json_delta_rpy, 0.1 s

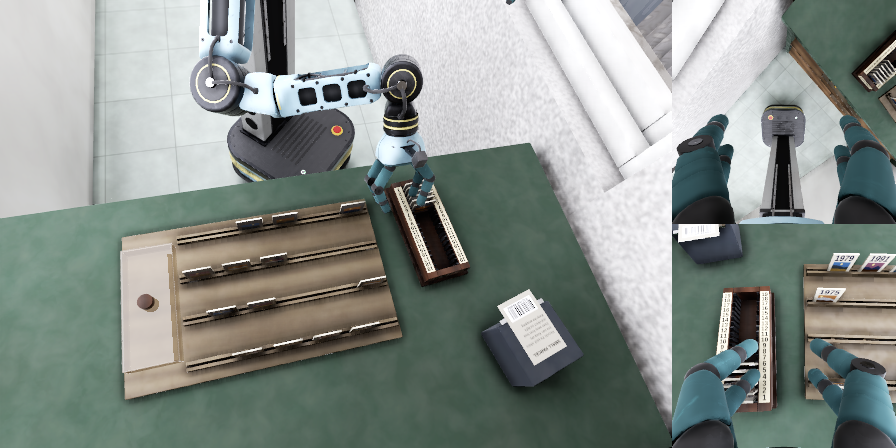R 530 -387 107, 43 -38 -82, -67 -74 -1, 53, tips 19 -35 131, 19 35 131, -19 35 131, -19 -35 131. L 494 -4 336, 0 0 -100, 0 -100 0, 112, tips 19 66 131, 19 -66 131, -19 -66 131, -19 66 131. Base. Camera 556 -771 759, -14 38 -92, 84 54 10

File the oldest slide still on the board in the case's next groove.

{"right": {"position": {"x": -11.4, "y": -8.7, "z": 0.3}, "rotation": {"roll": 0.1, "pitch": -0.1, "yaw": -0.4}}}
